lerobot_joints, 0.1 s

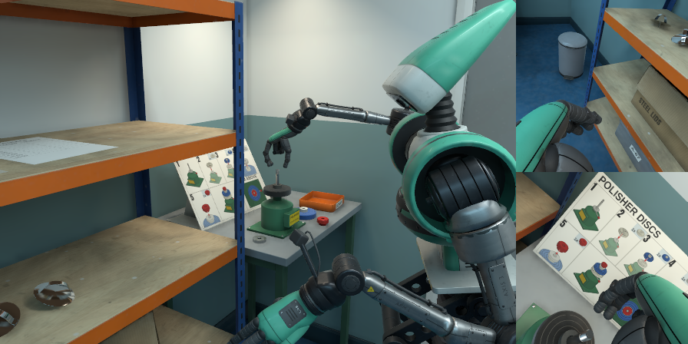R joints -9 94 29 110 73 -70 41, 510 -432 239, 0 0 -100, 96 -29 0, 44, tips 15 17 124, 24 76 125, 7 76 125, -10 40 66, -21 40 60. L joints -18 5 21 144 16 -70 67, 415 304 76, 53 -48 -71, -53 -83 16, 96, tips 15 12 123, 21 -106 124, 4 -106 125, -13 -107 122, -28 -104 102. Torso joints 205. Base. Camera 246 1010 569, 22 -95 -24, -97 -23 0
{"right_j1.pos": -9.0, "right_j2.pos": 93.6, "right_j3.pos": 29.2, "right_j4.pos": 110.0, "right_j5.pos": 73.4, "right_j6.pos": -69.8, "right_j7.pos": 41.2, "right_grip.pos": 46, "right_thumb_x.pos": 15.0, "right_thumb_y.pos": 17.5, "right_thumb_z.pos": 124.1, "right_index_x.pos": 23.6, "right_index_y.pos": 76.2, "right_index_z.pos": 125.2, "right_middle_x.pos": 6.7, "right_middle_y.pos": 76.5, "right_middle_z.pos": 125.3, "right_ring_x.pos": -9.9, "right_ring_y.pos": 40.3, "right_ring_z.pos": 65.8, "right_little_x.pos": -21.1, "right_little_y.pos": 39.5, "right_little_z.pos": 59.6, "left_j1.pos": -17.7, "left_j2.pos": 5.4, "left_j3.pos": 21.1, "left_j4.pos": 143.7, "left_j5.pos": 15.8, "left_j6.pos": -69.5, "left_j7.pos": 67.0, "left_grip.pos": 100, "left_thumb_x.pos": 15.0, "left_thumb_y.pos": 12.0, "left_thumb_z.pos": 123.1, "left_index_x.pos": 21.1, "left_index_y.pos": -105.7, "left_index_z.pos": 124.2, "left_middle_x.pos": 4.0, "left_middle_y.pos": -106.2, "left_middle_z.pos": 125.3, "left_ring_x.pos": -12.6, "left_ring_y.pos": -106.9, "left_ring_z.pos": 121.5, "left_little_x.pos": -28.2, "left_little_y.pos": -104.4, "left_little_z.pos": 102.2, "t1.pos": 205.0, "forward.pos": 0.0, "left.pos": 0.0, "turn_left.pos": 0.0}

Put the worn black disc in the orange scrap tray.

{"right_j1.pos": -10.3, "right_j2.pos": 92.3, "right_j3.pos": 27.7, "right_j4.pos": 110.7, "right_j5.pos": 71.1, "right_j6.pos": -67.7, "right_j7.pos": 42.1, "right_grip.pos": 46, "right_thumb_x.pos": 15.0, "right_thumb_y.pos": 17.1, "right_thumb_z.pos": 124.2, "right_index_x.pos": 23.6, "right_index_y.pos": 76.1, "right_index_z.pos": 125.2, "right_middle_x.pos": 6.7, "right_middle_y.pos": 76.5, "right_middle_z.pos": 125.3, "right_ring_x.pos": -9.9, "right_ring_y.pos": 40.2, "right_ring_z.pos": 65.7, "right_little_x.pos": -20.8, "right_little_y.pos": 39.5, "right_little_z.pos": 59.7, "left_j1.pos": -17.7, "left_j2.pos": 5.4, "left_j3.pos": 21.0, "left_j4.pos": 143.7, "left_j5.pos": 15.8, "left_j6.pos": -69.6, "left_j7.pos": 67.0, "left_grip.pos": 100, "left_thumb_x.pos": 15.0, "left_thumb_y.pos": 11.9, "left_thumb_z.pos": 123.1, "left_index_x.pos": 21.1, "left_index_y.pos": -105.6, "left_index_z.pos": 124.3, "left_middle_x.pos": 4.0, "left_middle_y.pos": -106.2, "left_middle_z.pos": 125.3, "left_ring_x.pos": -12.6, "left_ring_y.pos": -106.9, "left_ring_z.pos": 121.5, "left_little_x.pos": -28.2, "left_little_y.pos": -104.3, "left_little_z.pos": 102.2, "t1.pos": 205.0, "forward.pos": 0.0, "left.pos": -0.1, "turn_left.pos": 0.0}
